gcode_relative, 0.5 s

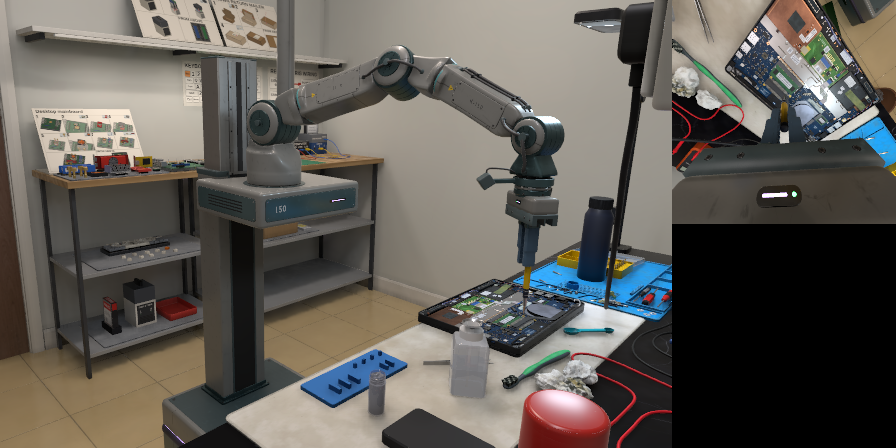R 751 50 139, 2 0 -100, -77 63 -1, 10. Base. Camera 1150 -848 409, -69 69 -23, 70 71 2

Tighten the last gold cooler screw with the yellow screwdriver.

G91 G1 X-0.3 Y12.0 Z-2.2 A-1.0 B0.4 C57.5 S0.0
